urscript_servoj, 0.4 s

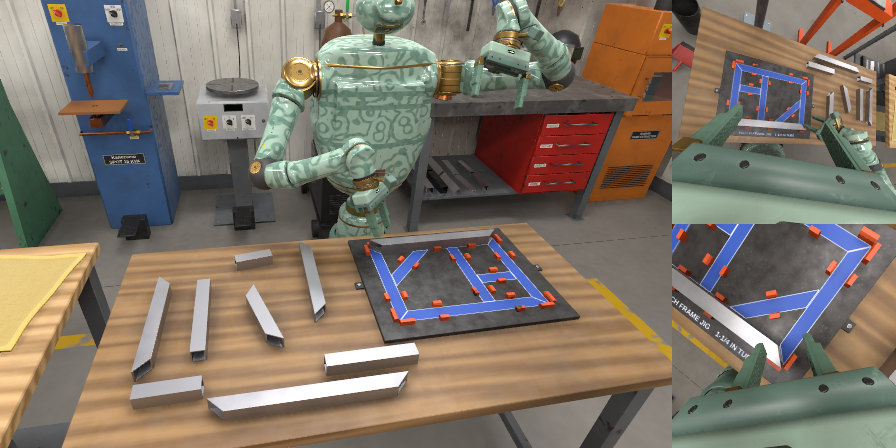R joints 43 27 -53 118 80 -110 52, 429 -60 114, 27 31 -91, 75 -67 -1, 52. L joints 105 58 -55 126 -123 119 27, 407 210 456, 51 -26 -82, -10 -97 24, 110. Torso joints 388. Base. Camera 1352 -378 739, -83 17 -54, 18 98 3
servoj([0.7588, 0.4771, -0.9219, 2.0526, 1.3902, -1.9193, 0.9152]) # right
rq_move(135) # right
servoj([1.8323, 1.0139, -0.9574, 2.1920, -2.1539, 2.0725, 0.4797]) # left
rq_move(0) # left
set_torso([0.388])
set_base([0.000, 0.000, 0.0000])

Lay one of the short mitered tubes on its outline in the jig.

servoj([0.6666, 0.7229, -0.7944, 2.1266, 1.3308, -1.8905, 1.2187]) # right
rq_move(133) # right
servoj([1.8351, 1.0131, -0.9584, 2.1906, -2.1544, 2.0751, 0.4784]) # left
set_base([0.000, 0.000, -0.0003])
